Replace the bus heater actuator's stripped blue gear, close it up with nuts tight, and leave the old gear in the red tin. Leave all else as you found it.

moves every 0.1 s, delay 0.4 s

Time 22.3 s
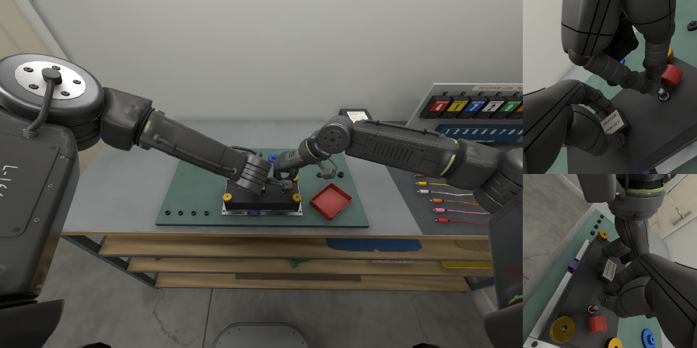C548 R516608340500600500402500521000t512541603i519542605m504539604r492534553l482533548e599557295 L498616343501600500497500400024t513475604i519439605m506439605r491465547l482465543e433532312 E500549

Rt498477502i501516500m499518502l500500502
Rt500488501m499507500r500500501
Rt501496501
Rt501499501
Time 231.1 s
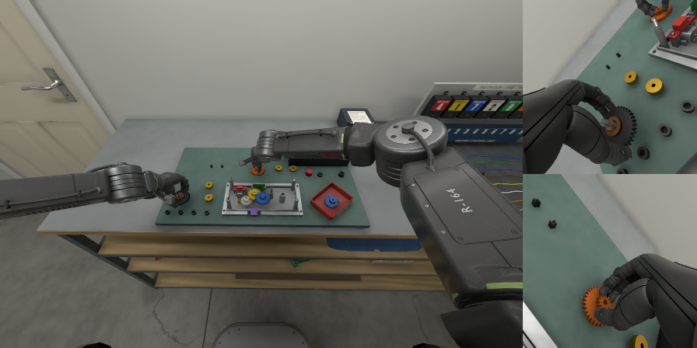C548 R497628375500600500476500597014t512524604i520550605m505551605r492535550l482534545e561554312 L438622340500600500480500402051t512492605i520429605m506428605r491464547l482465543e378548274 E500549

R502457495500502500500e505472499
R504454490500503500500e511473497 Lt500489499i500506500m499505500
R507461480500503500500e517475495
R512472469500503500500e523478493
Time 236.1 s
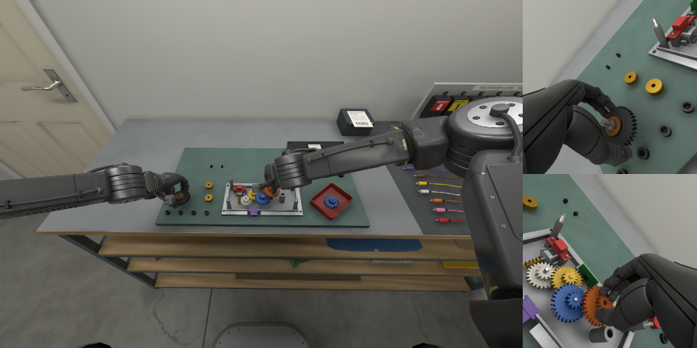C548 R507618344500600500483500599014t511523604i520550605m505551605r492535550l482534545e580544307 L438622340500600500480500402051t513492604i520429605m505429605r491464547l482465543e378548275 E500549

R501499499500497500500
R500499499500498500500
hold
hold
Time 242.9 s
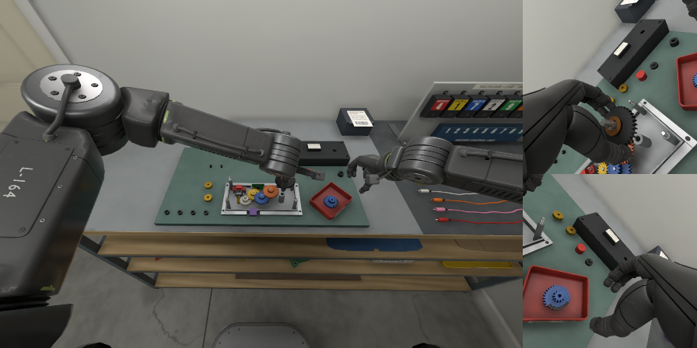C548 R566605338500600500486500599044t512511604i520567605m505568605r492534556l482533550e621543263 L516604341500600500480500402051t513492605i521429606m505429605r491464547l482465543e439535313 E500549

hold
hold
L499507499
L499515499500500501500t499489499i498507500m501504500
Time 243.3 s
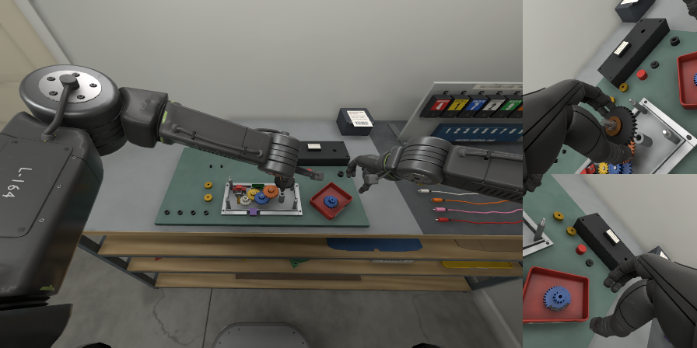C548 R565605338500600500486500599044t512511604i520567605m505568605r492534556l482533550e621543263 L515604341500600500480500402051t513492605i521429606m505429605r491464547l482465543e438535313 E500549

L499522499
L499523499501500502500
L499522499
L499518499
L499512498
Lt502489499m500505499
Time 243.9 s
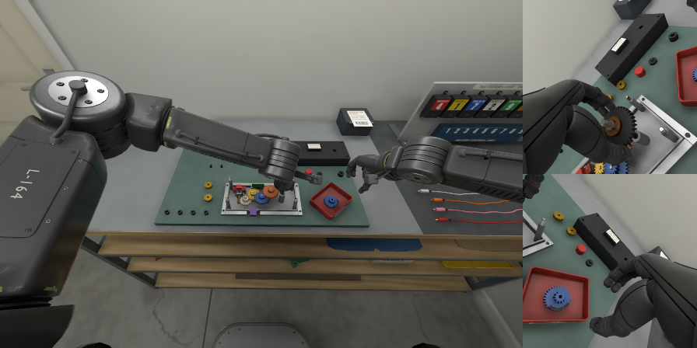C548 R565605338500600500486500599044t512511604i520567605m505568605r492534556l482533550e621542263 L515608341499600500480500402051t511492605i520429606m505428606r491464547l482465543e439538314 E500549

hold
L499500499
hold
hold
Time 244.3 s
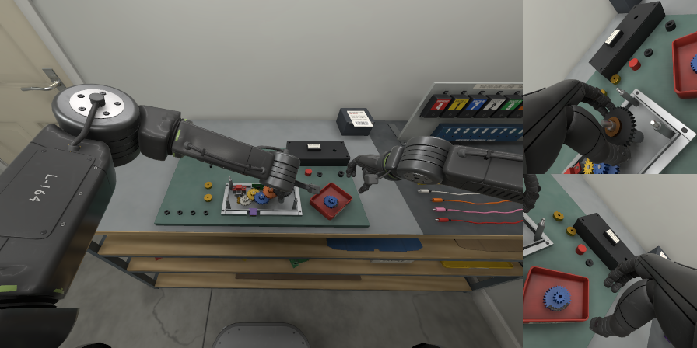C548 R565605338500600500486500599044t512511604i520567605m505568605r492534556l482533550e621542263 L515615341498600500480500402051t511492605i520429606m506428606r491464547l482465543e440542315 E500549

hold
L500501500501500501500
L500501500502500501500
L500502500
hold
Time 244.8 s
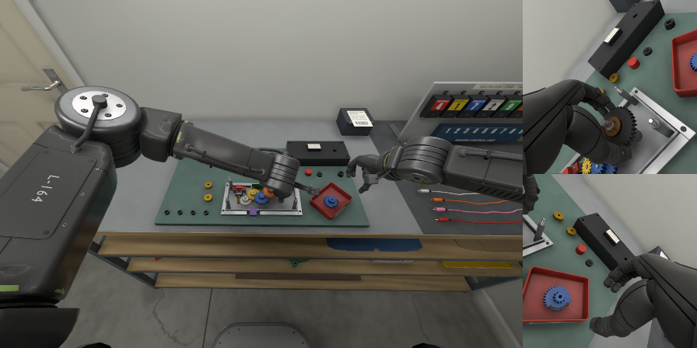C548 R565605338500600500486500599044t512511604i520567605m505568605r492534556l482533550e621542263 L515616341498600500480500402051t512492605i520429606m506428606r491464547l482465543e441543315 E500549

L499501499
L499501499
hold
L499501499e501497500
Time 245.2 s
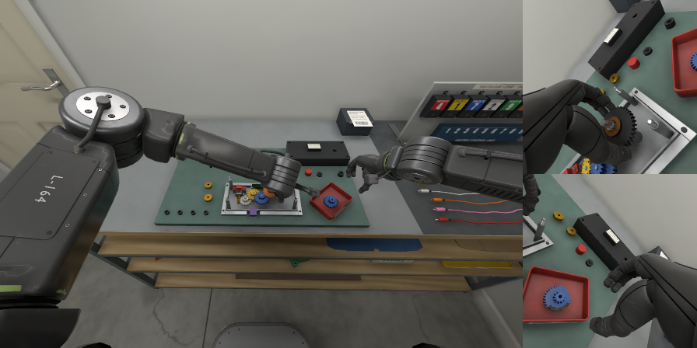C548 R565605338500600500486500599044t512511604i520567605m505568605r492534556l482533550e621542263 L516616341497600502480501402051t512492605i520429606m506428606r491464547l482465543e441543315 E500549

hold
L499500499
L499501499
L499501499
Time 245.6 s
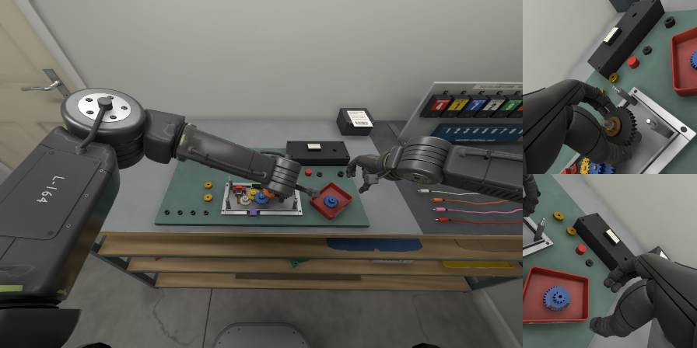C548 R565605338500600500486500599044t512511604i520567605m505568605r492534556l482533550e621542263 L516617341497600502480501402051t512492605i520429606m506428606r491464547l482465543e442543315 E500549

L499502499
L499502499500499500500
L499502499500496500500
L499501499500494500500
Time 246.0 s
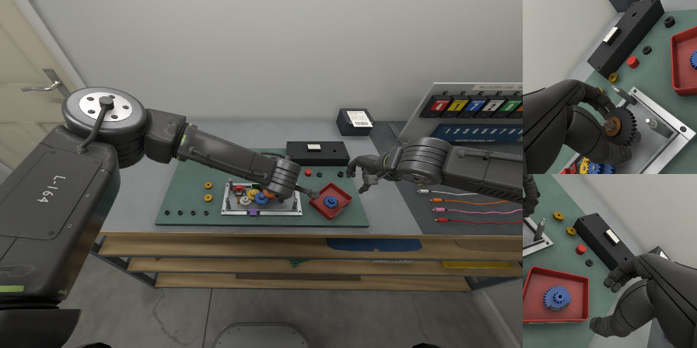C548 R565605338500600500486500599044t512511604i520567605m505568605r492534556l482533550e621543264 L516618341497600502480501402051t512492605i520429606m506429605r491464547l482465543e442543315 E500549

L499501499500493500500
L499501499
L499501499500500500500
L498502499500504500500
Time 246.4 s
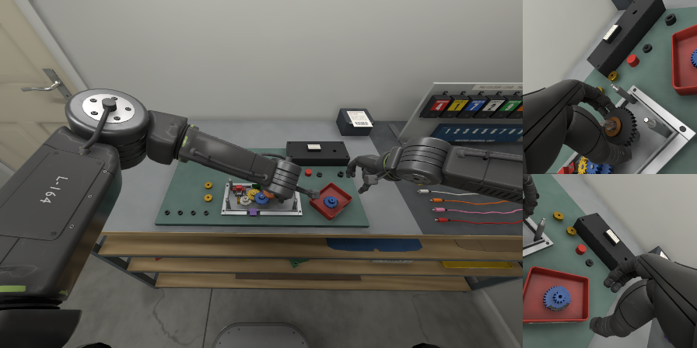C548 R565605338500600500486500599044t512511604i520567605m505568605r492534556l482533550e621543264 L516619341497600502482501402051t512493605i520429606m506429605r491464547l482465543e443544315 E500549

L498502499500506500500
L498502499500506500500
L499502499
L499502499
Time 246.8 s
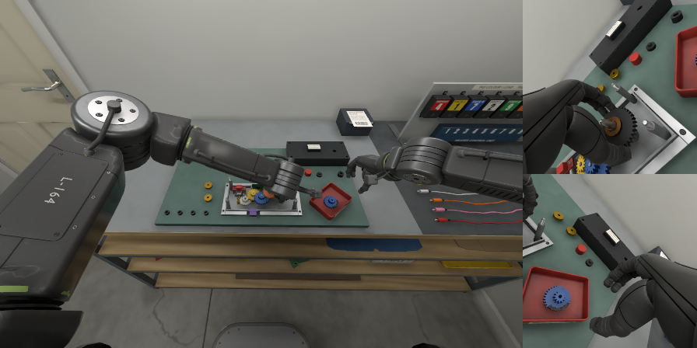C548 R565605338500600500486500599044t512511604i520567605m505568605r492534556l482533550e621543264 L515619341497600502485501401051t512492604i520429606m506429605r491464547l482465543e443545315 E500549

hold
hold
R499493500 Lt501491500i500505500m500503500
R498489503 Lt500497500i500502500m500501500
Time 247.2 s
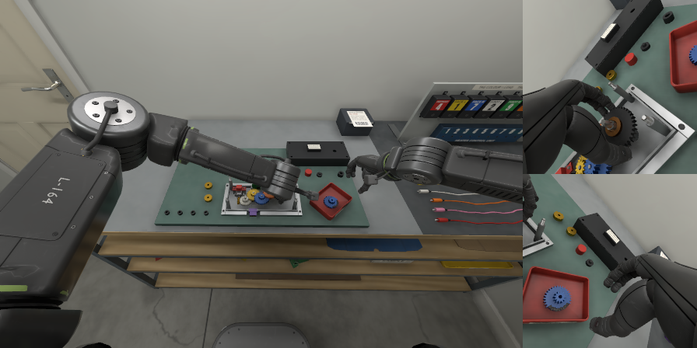C548 R565605338500600500486500599044t512511604i520567605m505568605r492534556l482533550e621543264 L515620341497600502480501402051t512493605i520429606m506429605r491464547l482465543e442545315 E500549

R495489512501501500500 Lt500501500i500499500m500499500
R492494524501502500500 L499498499
R487499540500504500500 L499490499t500501500i500499500m500499500
R484502553500505500500 L498480499
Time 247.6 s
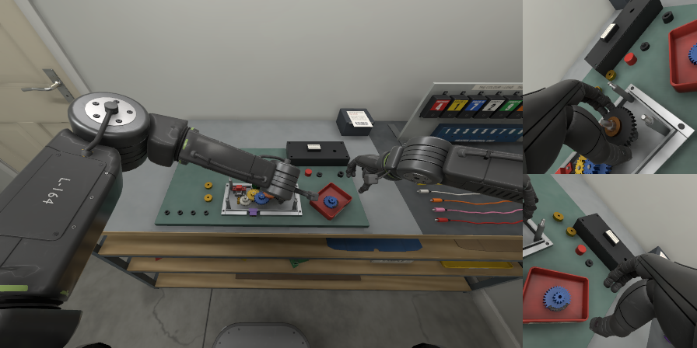C548 R565605338500600500486500599044t512511604i520567605m505568605r492534556l482533550e621543264 L515620341497600502480501402051t512493605i520429606m505428606r491464547l482465543e442545315 E500549

R480502562500505500500 L494469499500500499500t500504500i500496500m500496500e491478497
R479503566501506500500e458495553 L488462499t500502500i500498500m500498500r500500501l500500501e484475496
R479502567501506500500e454498552 L476466499i500499500r500502505l501502505e472477493
R479502566502506500500e451502548 L462475499t501497500m500503500r500503508l501502507e461483491
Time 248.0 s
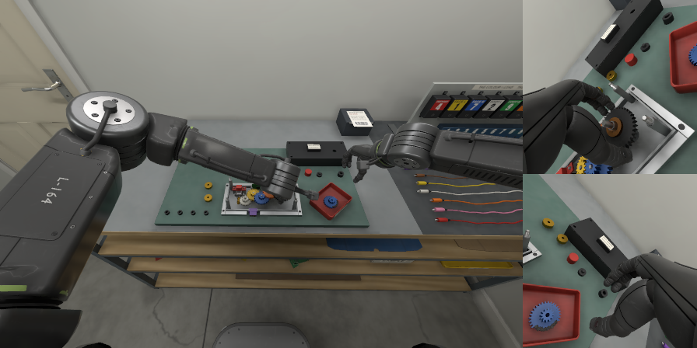C548 R562603350500600500489500599044t512511604i520567605m505568605r492534556l482533550e616540274 L515618341497600502480501402055t512494605i520427606m505427605r491464547l482465543e442544315 E500549

R481502561501506500500e452506542 L447486499499500499500t501498500i500499500m500501500r500502507e450490487
R482502554502505500500 L437493498t501493500i500502500m500503499r500500503l500500502e440493482
R486505541502504500500 L432498498499500499500t500496500i500503500m500504500r500500501l500500501e437497477
R490509529502503500500 L430499498t500496500m500505500r500500501e435499471
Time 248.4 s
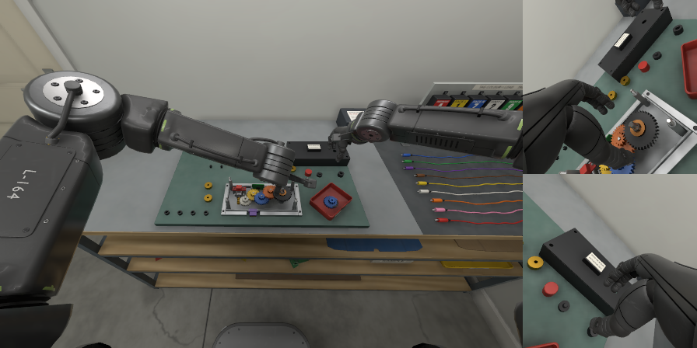C548 R556604372500600499496501600044t512511604i520567605m505568605r492534556l482533550e602538292 L509607341498600502480501402058t512496605i520425606m506425606r491466551l482467547e433536313 E500549

R495513517501503500500 L430500497t500497500i500503500m500505500e437501466
R498514509 L430500498499500499500t500496500i500503500m500505500e440503461
R499511504 L432500498t500496500i500504500m500504500e445504458
R499506501501501500500 L435500498t500496500m500504500e450505456
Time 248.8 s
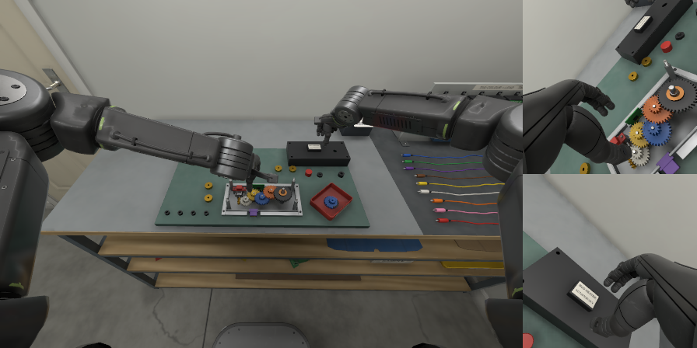C548 R552606387499600500500500600044t512511604i520567605m505568605r492534556l482533550e591541300 L490605341499600501480501402050t513491605i520427606m505429605r491466555l482467549e418534308 E500549

L443500498t500497500i500504500e460506460
L454500498t500497500i500505500m500502500
L468500499i500505500
L480499499500500500500t500496499i500502499m500503499r500500499
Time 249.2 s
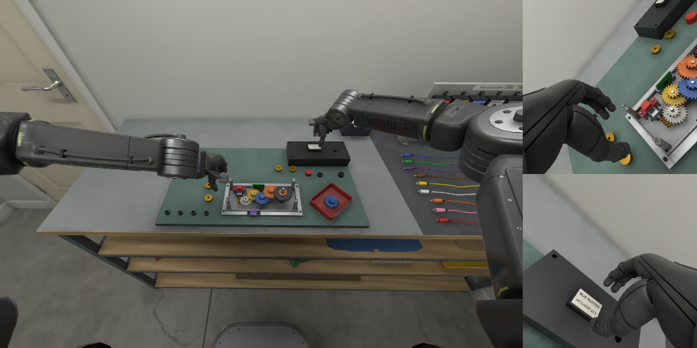C548 R551610391499600500502500600044t512511604i520567605m505568605r492534556l482533550e586544303 L467605341500600501479501402042t513487605i520431606m505435605r491466556l482467550e397535296 E500549

L490499499t499500500i500502500m500501500r501500500
L496499499t500501500r501500500
Lr500500501
Lm500499500r499500500
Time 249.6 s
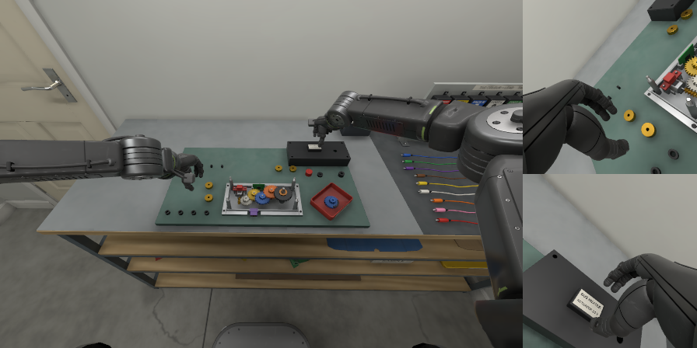C548 R551610391499600501503499600044t512511604i520567605m505568605r492534556l482533550e586544304 L452606342500600500479500402035t513484605i520436606m505437605r491466556l482467550e385537284 E500549

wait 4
R502499498 L502499499
hold
hold
hold
L500500499
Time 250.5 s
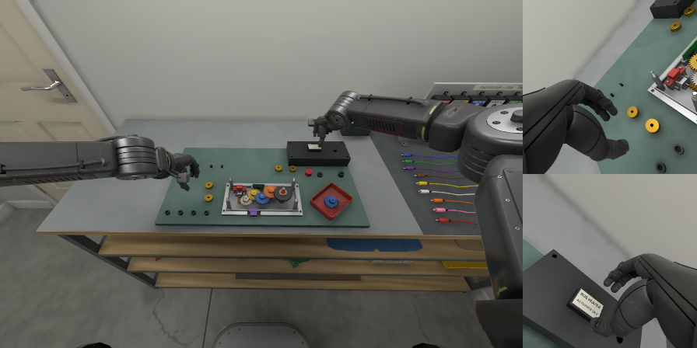C548 R551610391499600501503499600044t512511604i520567605m505568605r492534556l482533550e586544304 L450605342501600500480500402034t513484604i520438606m505437605r491466556l482467550e383537282 E500549

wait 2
R500507499500499499500
R501514498
R501519498
R501518498
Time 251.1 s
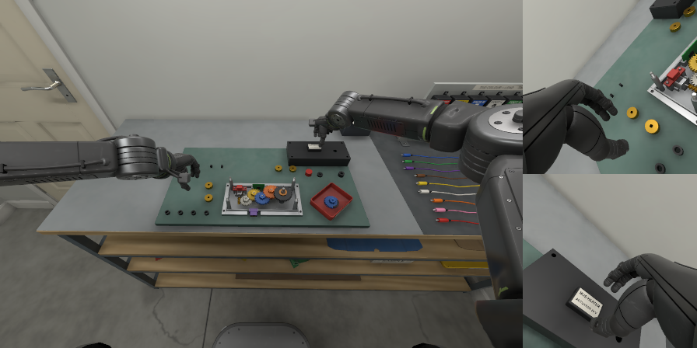C548 R552610391499600501503499600044t512511604i520567605m505568605r492534556l482533550e587544303 L451605342501600500479500402034t513484604i520438606m505437605r491466556l482467550e383537282 E500549

R500516498
R500513498
R500508499
R500504499
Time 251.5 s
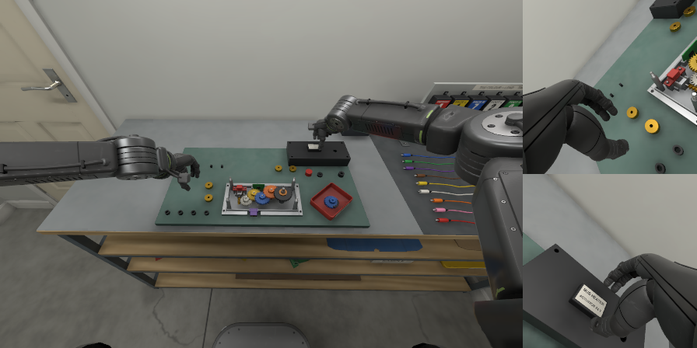C548 R552614391500600500502500600044t512511604i520567605m505568605r492534556l482533550e586546304 L451606342501600500480500402034t513484604i520438606m505437605r491466556l482467550e383537282 E500549

R500501499
Rt501504500i500497500m500497500
Rt501506500i500495500m500495500
Ri500495500m500495500
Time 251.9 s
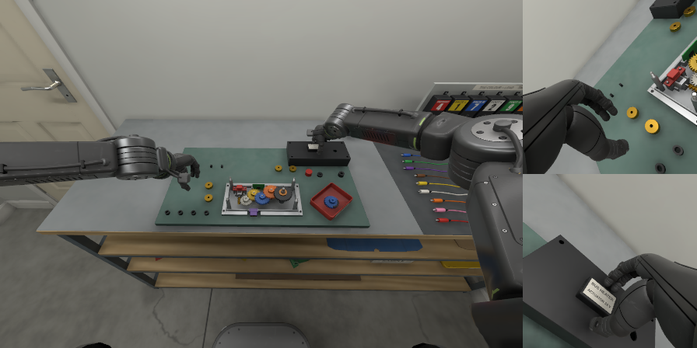C548 R552619391500600500502500600044t512511604i520567605m505568605r492534556l482533550e585549304 L451606342501600500480500402034t513484604i520438606m505437605r491466556l482467550e383537282 E500549

Rt500505500i500495500m500495500
Rt500504500i500495500m500495500
Rt500504500i500495500m500495500
Rt500504500i500500499m500495500
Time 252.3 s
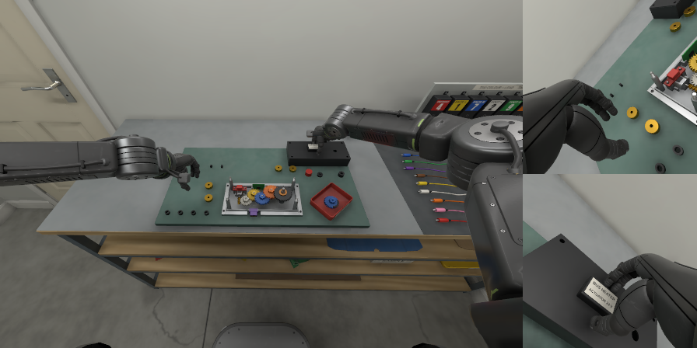C548 R552620391500600500502500600038t513514604i520565605m505565605r492534556l482533550e585549304 L451606342501600500480500402034t513484604i520438606m505437605r491466556l482467550e383537282 E500549

Rt500504499i500498499m500498499
Rt501515496i499492498m500494497r500500498l500500499
Rt502526491i498487497m500489495l500500498
Rt503528489i498486496m499486494r500500497l501500498
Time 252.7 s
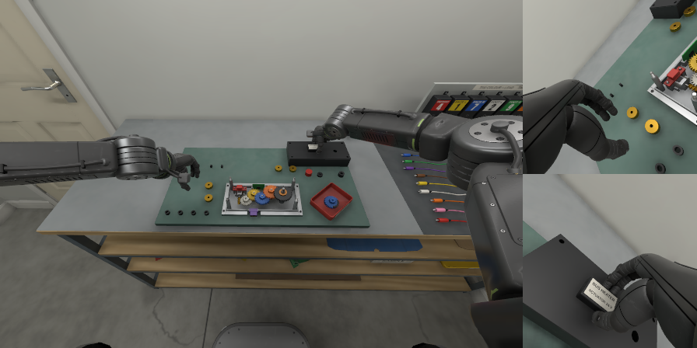C548 R552620391500600500502500600028t513519605i520559605m505559606r492534556l482533550e585549304 L451606342501600500480500402034t513484604i520438606m505437605r491466556l482467550e383537282 E500549

Rt503528489i498485496m499486495l501500498
Rr500500498l501500498
Rt503527490i499485496r500500498l500500498
Rr500500498l500500498
hold
Rr500500498l500500498
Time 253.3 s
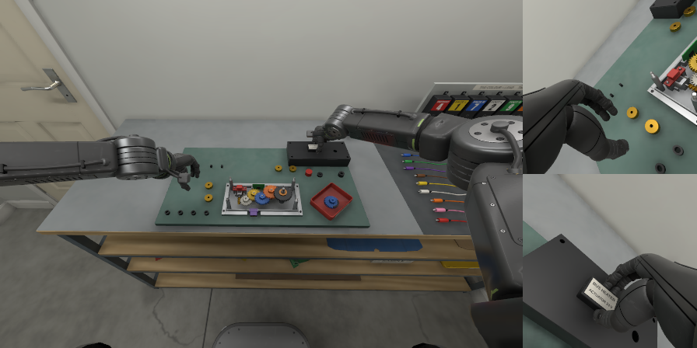C548 R552620391500600500502500600024t513521604i519558605m505558605r492534553l483533548e585549304 L451606342501600500480500402034t513484604i520438606m505437605r491466556l482467550e383537282 E500549

R500492499
R500481499
R499465498r499501498l500501499e502482499
R498451496499500500500e503474497
R492447491
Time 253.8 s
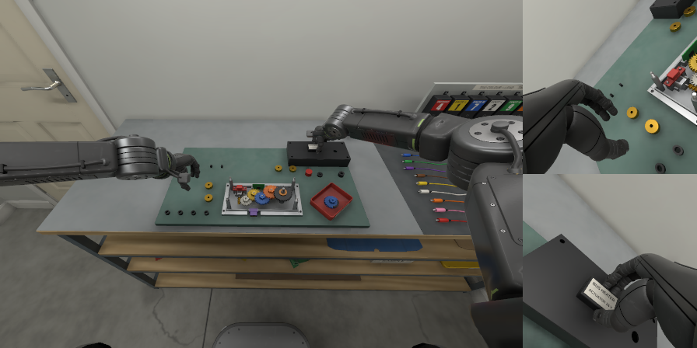C548 R552619391500600500502500600024t513521604i520558605m505558605r492533549l482533544e585549304 L451606342501600500480500402034t513484604i520438606m505437605r491466556l482467550e383537282 E500549

R484455483
R472469472
R460483460
R450492451e497484498
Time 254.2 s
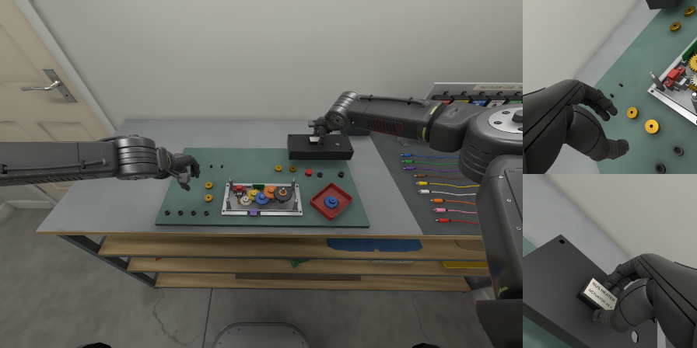C548 R551606390500600500502500600024t513521604i520558605m505558605r491534548l482534543e587542303 L451606341501600500480500402034t513484604i520438606m505437605r491466556l482467550e383537282 E500549

R444497445e490485502
R442499443e485488505
R441499442e480489507
R442499442e473491510
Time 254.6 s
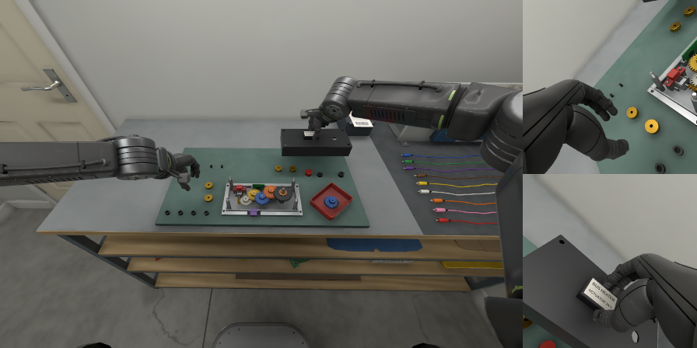C548 R539598379500600500502500600024t513521604i520558605m505558605r491534548l482534543e588535301 L451606342500600500480500402034t513484604i520438606m505437605r491466556l482467550e383537282 E500549

R442499443e469492511
R446499447e466492511
R453500453e463487509
R464502463e466486506 Le500503501
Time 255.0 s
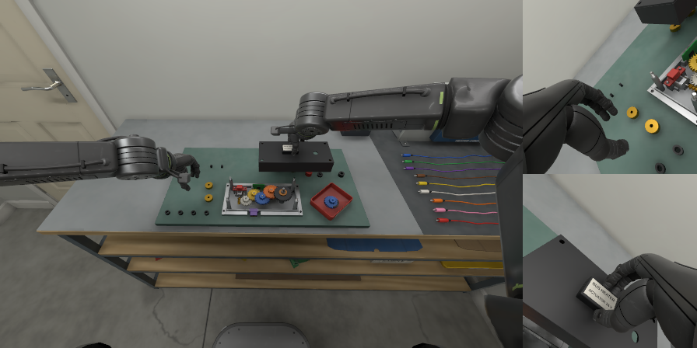C548 R522598363501600500502500600024t513521604i520558605m505558605r491534548l482534543e585532302 L451606342501600500480500402034t513484604i520438606m505437605r491466556l482467550e383537282 E500549

R477507475e474491504
R488508485e484499503
R495505493
hold
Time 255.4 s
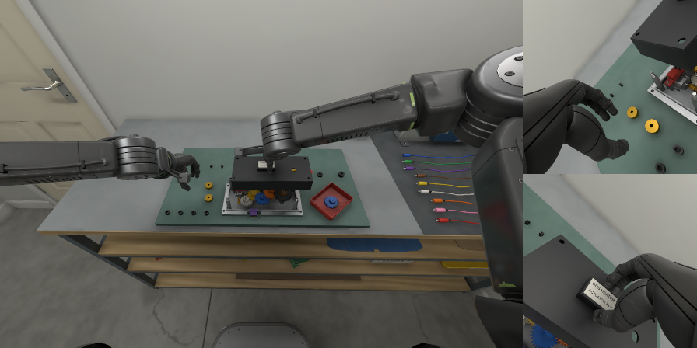C548 R504598347501600500502500600024t513521604i520558605m505558605r491534548l482534543e574528306 L451606342501600500480500402034t513484604i520438606m505437605r491466556l482467550e384537282 E500549

hold
hold
R500505499500501500500
R500511500
